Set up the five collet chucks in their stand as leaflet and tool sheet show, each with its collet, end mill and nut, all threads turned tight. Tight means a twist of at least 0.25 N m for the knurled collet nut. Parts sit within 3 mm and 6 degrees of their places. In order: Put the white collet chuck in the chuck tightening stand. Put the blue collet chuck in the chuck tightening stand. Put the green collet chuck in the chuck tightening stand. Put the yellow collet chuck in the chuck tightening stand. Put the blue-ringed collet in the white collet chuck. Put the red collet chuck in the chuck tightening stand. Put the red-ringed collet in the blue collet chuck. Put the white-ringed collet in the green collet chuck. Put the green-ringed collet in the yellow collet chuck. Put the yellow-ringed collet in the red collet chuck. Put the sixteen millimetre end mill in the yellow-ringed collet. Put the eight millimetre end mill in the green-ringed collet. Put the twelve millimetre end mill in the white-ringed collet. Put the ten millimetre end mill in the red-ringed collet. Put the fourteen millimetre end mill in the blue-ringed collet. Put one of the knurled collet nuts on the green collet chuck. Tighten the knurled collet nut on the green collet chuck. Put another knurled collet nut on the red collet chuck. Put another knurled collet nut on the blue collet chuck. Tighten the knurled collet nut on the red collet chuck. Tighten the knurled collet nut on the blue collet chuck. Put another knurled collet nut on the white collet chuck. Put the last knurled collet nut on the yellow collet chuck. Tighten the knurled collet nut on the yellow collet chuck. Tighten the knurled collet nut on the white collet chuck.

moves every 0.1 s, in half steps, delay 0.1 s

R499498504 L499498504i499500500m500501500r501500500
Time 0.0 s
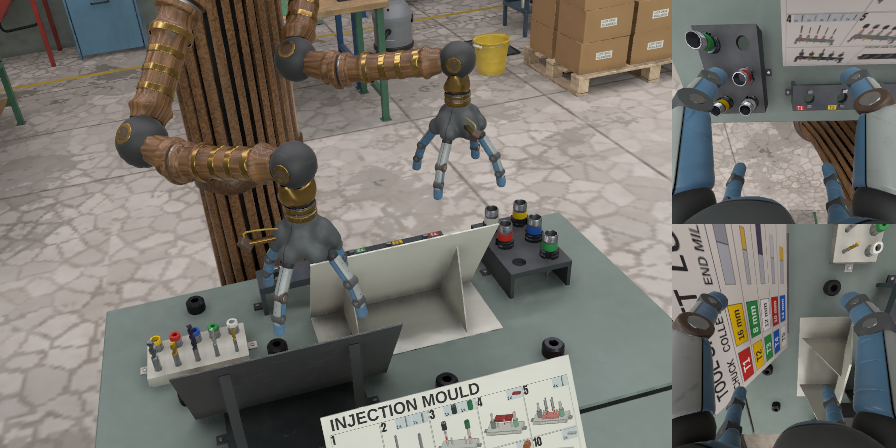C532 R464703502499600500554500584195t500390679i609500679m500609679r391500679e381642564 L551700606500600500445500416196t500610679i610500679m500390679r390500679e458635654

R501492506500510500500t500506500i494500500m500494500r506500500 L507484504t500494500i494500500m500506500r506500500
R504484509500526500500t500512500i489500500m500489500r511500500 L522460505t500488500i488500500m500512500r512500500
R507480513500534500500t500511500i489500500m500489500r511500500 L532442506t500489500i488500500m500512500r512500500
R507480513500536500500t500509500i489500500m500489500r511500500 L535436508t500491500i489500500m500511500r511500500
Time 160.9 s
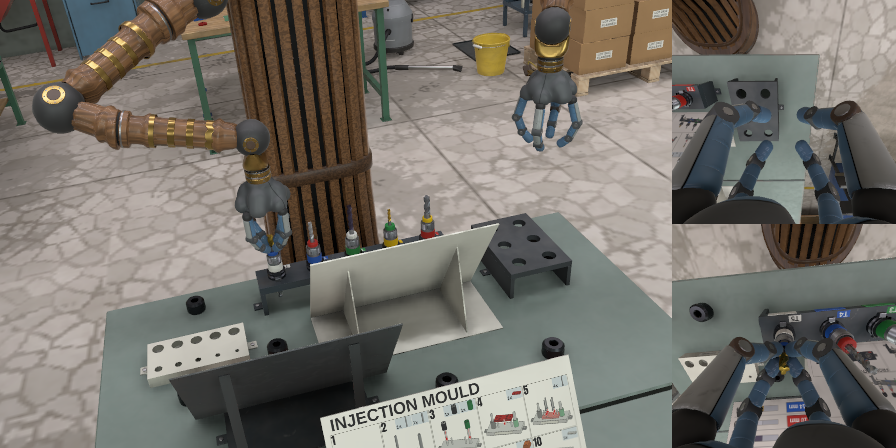C532 R434724583500600500580500440013t500484678i516500677m500516678r484500678e333627585 L609693627500600500553500585058t500539679i539500679m500462679r461500678e631565712

R481430490500498500500t500492501i509500501m500508501r492500501
R469422481500494500500t500496501i505500501m500505501r496500501
R456422472500492500500t500493501i508500501m500508501r492500501
R449426467500492500500t500489501i511500501m500511501r488500501
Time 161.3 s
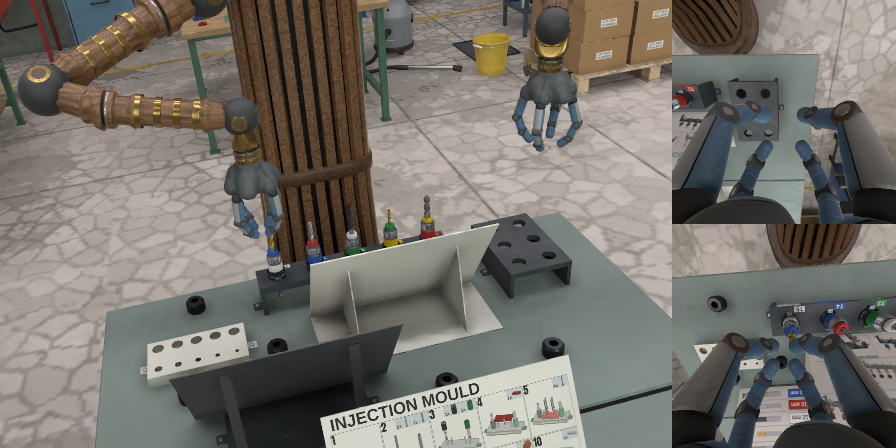C532 R429709579500600500581500442026t500477678i523500678m500523678r478500678e329617585 L609693627500600500553500585058t500539679i539500679m500462679r461500678e631565712

R449436467502494500500t500485501i515500501m500515501r484500501
R453448468500494500500t500489500
R465462476500496500500m500507500
R476474485500496500500
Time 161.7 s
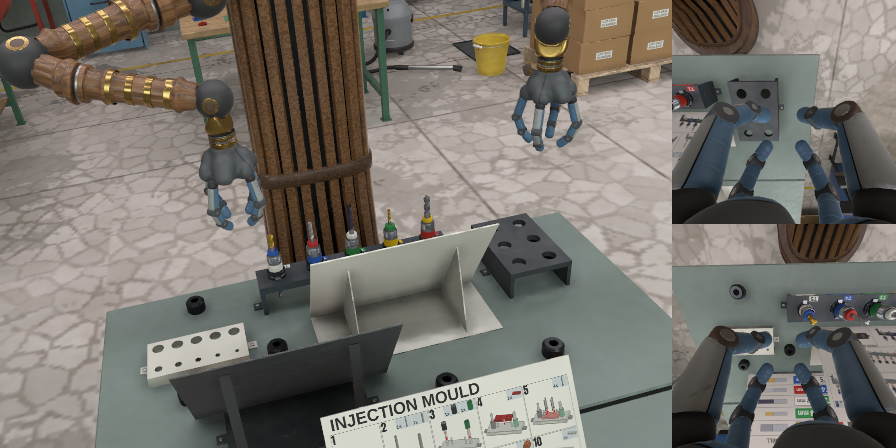C532 R419696572500600500584500446055t500462679i537500679m500537679r462500679e320603591 L609693627500600500553500585058t500539679i539500679m500462679r461500678e631565712

R486486493e497478503
R493492496e500484498
R496496499e503494497
Re500502500
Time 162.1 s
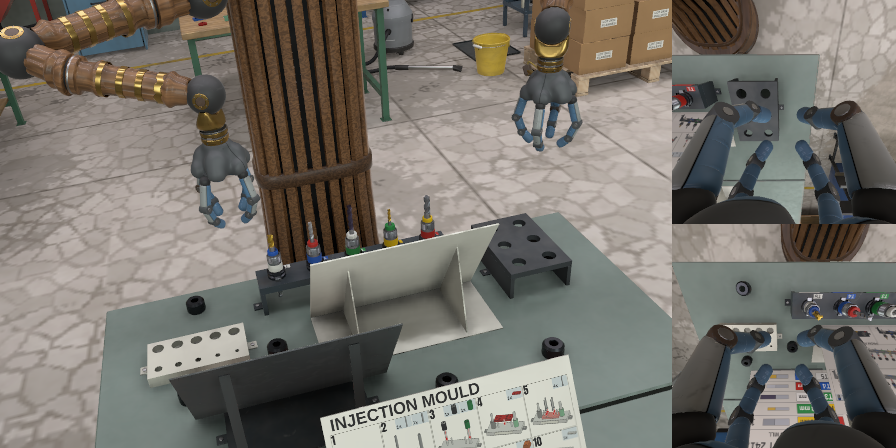C532 R417693570500600500585500447058t500461679i539500679m500539679r461500679e318598593 L609693627500600500553500585058t500539679i539500679m500462679r461500678e631565712

hold
hold
B501500500
B507500500
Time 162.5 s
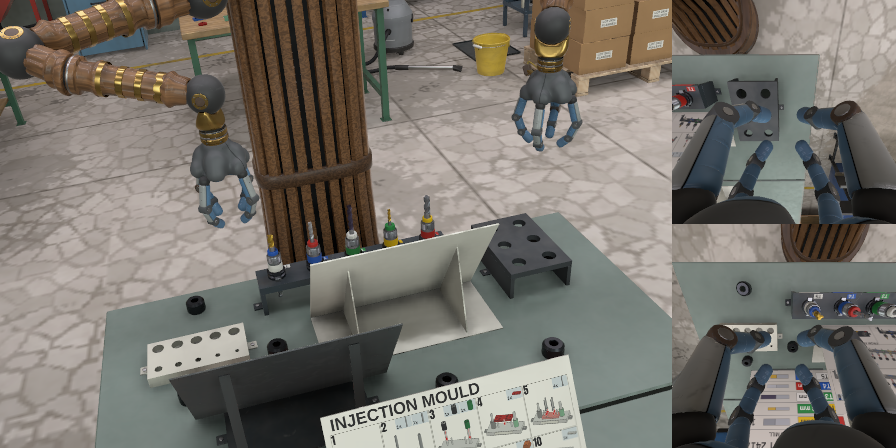C532 R417693570500600500585500447058t500461679i539500679m500539679r461500679e318598594 L609693627500600500553500585058t500539679i539500679m500462679r461500678e631565712

B518500501
B529499502
B534499502
B532499501
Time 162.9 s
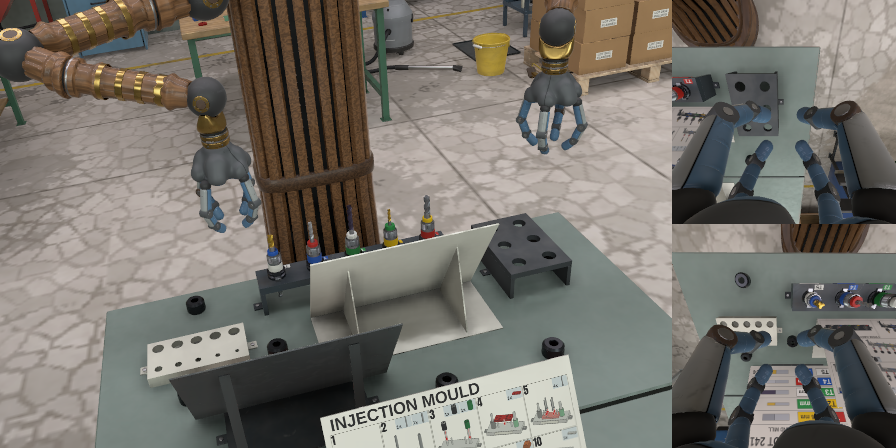C532 R419693562500600499585500447058t500461679i539500679m500539679r461500679e320598586 L611693620500600499553501585058t500539679i539500679m500462679r461500678e632565705

B523500501
R497496511 L497496511500500500500 B511500501
hold
hold
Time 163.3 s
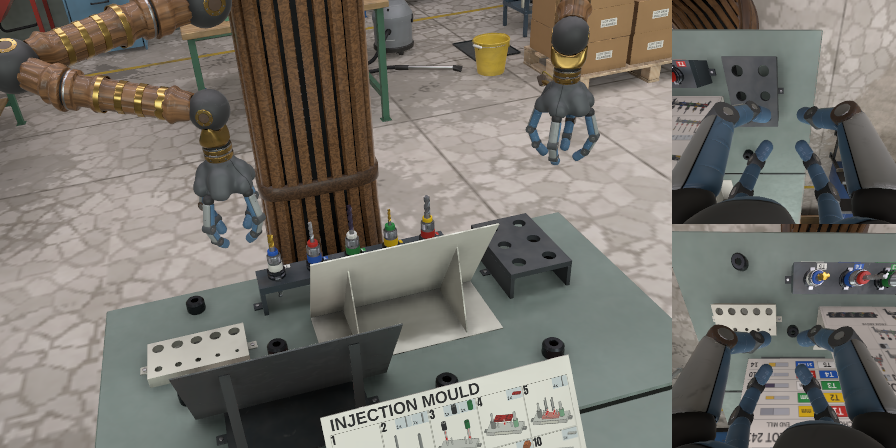C532 R422694552500600500585500448058t500461679i539500679m500539679r461500679e322598576 L613694610500600501553500585058t500539679i539500679m500462679r461500678e634564696

hold
hold
hold
hold
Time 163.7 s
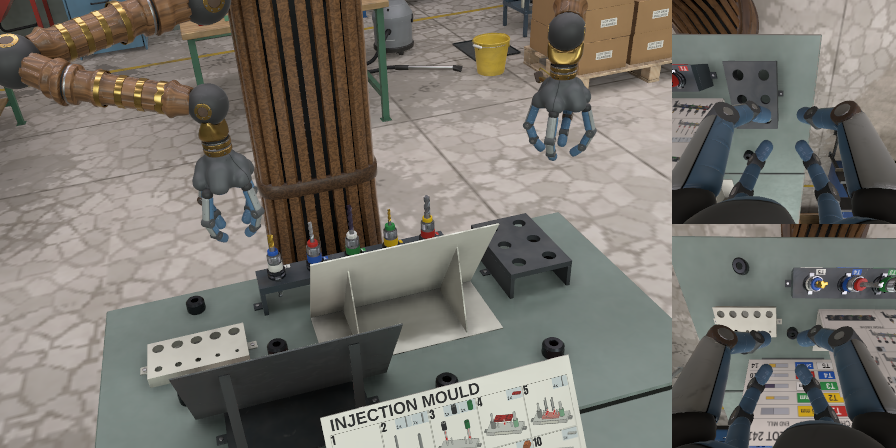C532 R421693554500600499585500448058t500461679i539500679m500539679r461500679e322598576 L613693613500600500553500585058t500539679i539500679m500462679r461500678e634565696

hold
hold
hold
L472498470
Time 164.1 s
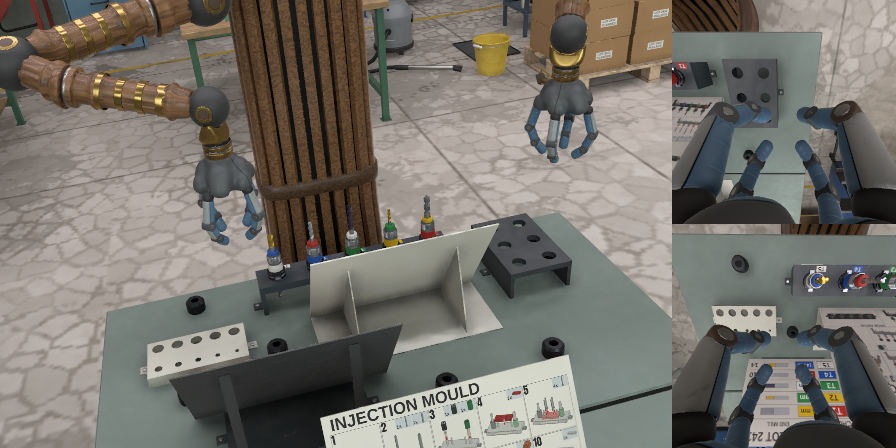C532 R421693553500600500585500448058t500461679i539500679m500539679r461500679e322598576 L613693611500600500553500585058t500539679i539500679m500462679r461500678e634565696

L448500431
L437500411e519522394
L435500411e512520392
R498500500 L432498416e507522393
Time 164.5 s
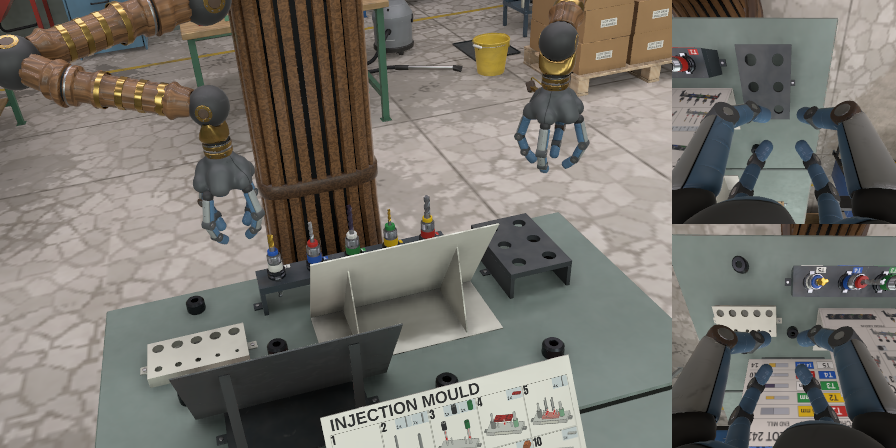C532 R421693553500600500585500448058t500461679i539500679m500539679r461500679e322598576 L603694597500600500553500585058t500539679i539500679m500462679r461500678e637568682

L432496418e500524393
L433496420e496524394
L433498420e490526391
L436498415e487524396
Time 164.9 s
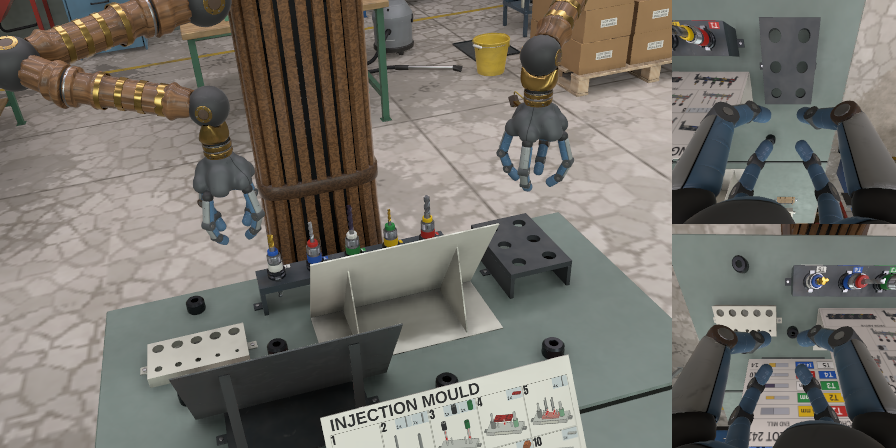C532 R421693553500600500585500448058t500461679i539500679m500539679r461500679e322598576 L588693579500600501553499585058t500539679i539500679m500462679r461500678e637573659

L435500413e481526398
L434500415e472524396
L434498417e467522399
L434498417e464522406
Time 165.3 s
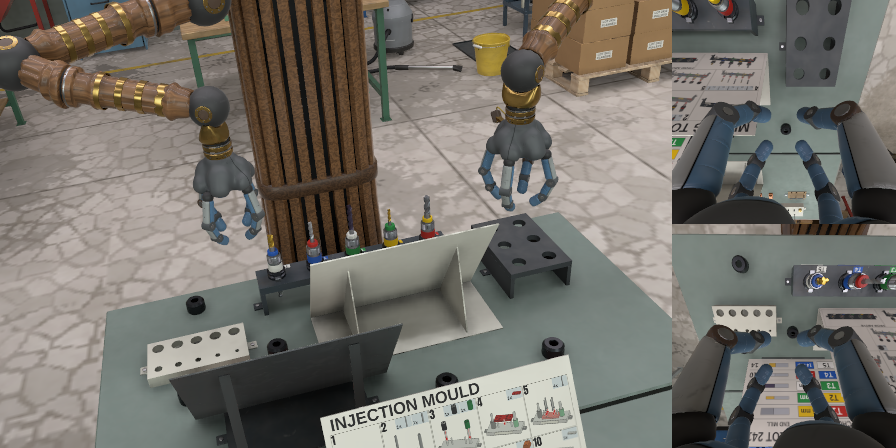C532 R421694553500600500585500448058t500461679i539500679m500539679r461500679e322598576 L574694560500600501553499585058t500539679i539500679m500462679r461500678e633578636

L436498417e458522405
L434498417e455520410
L434498417e449518412
L436500417e446520416
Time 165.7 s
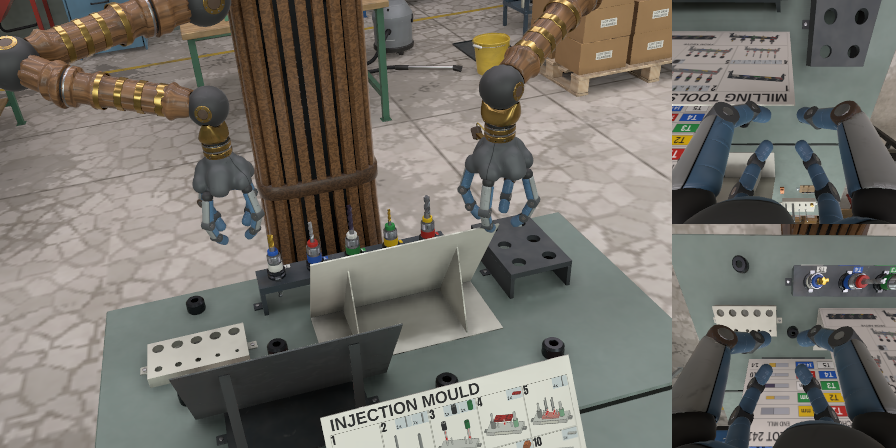C532 R421694553500600500585500448058t500461679i539500679m500539679r461500679e322598576 L560694541500600501553499585058t500539679i539500679m500462679r461500678e624582616

L436498417e441520418
L436498417e437524421
L434498417e434522426
L437498419e428522427
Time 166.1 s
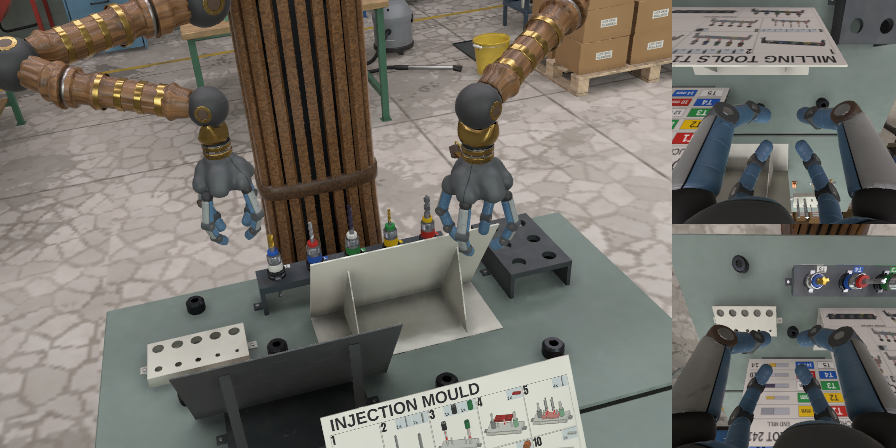C532 R421693553500600500585500448058t500461679i539500679m500539679r461500679e322598576 L545694522500600501553499585058t500539679i539500679m500462679r461500678e611586598

L439502418e425528430
L439514420e420534433
L445532427e422538443
L463564451e436552458
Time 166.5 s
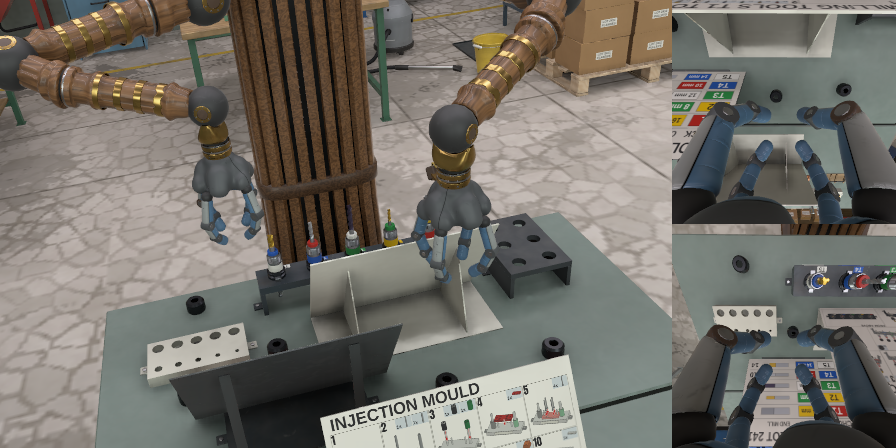C532 R421694553500600500585500448058t500461679i539500679m500539679r461500679e322598576 L531696504500600502553499585058t500539679i539500679m500462679r461500678e594591583

L483588473e455562476
L496604493e471570491
L503608503e476570496
L505606505e475568498
